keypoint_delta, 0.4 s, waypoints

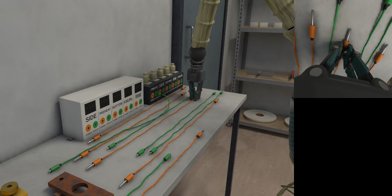R 251 414 1262, 1 100 1, 83 0 -55, 14. Camera 433, 0 32 95, 100 1 0

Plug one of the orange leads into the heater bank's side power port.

R500503499511500494487500511
